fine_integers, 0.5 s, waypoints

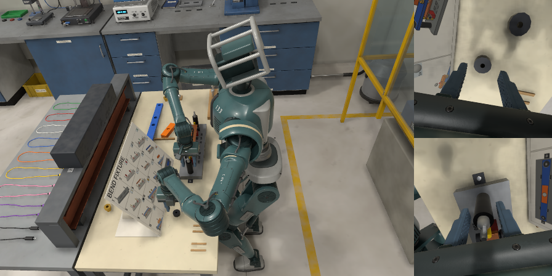R 277 84 84, 0 0 -100, 100 0 0, 42. L 318 304 50, 0 1 -100, -100 0 0, 51. Base. Camera 54 1019 1099, 10 -73 -67, -99 -5 -9
27672,8424,8359,22206,22135,-4,4224,31751,30380,5038,-22159,22166,55,5069,0,0,0

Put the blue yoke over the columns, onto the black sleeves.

27706,8381,13625,22203,22136,-7,4224,31764,30380,5065,-22158,22167,50,5070,-21,-13,0
